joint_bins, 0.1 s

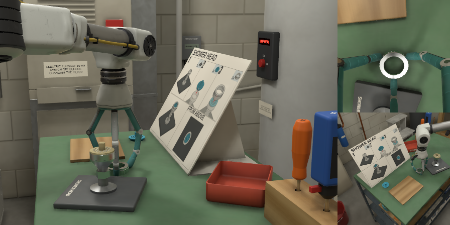R joints 118 46 -112 92 -78 81 -97, 587 -200 853, 0 0 -100, 76 -65 0, 56, tips 0 -34 199, 30 18 199, -30 18 199. Torso joints 227. Camera 403 -1213 1212, 29 93 -22, 95 -30 0

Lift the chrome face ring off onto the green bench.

132 129 129 130 128 131 130 86 128 128 128 129 129 128 128 128 128 128
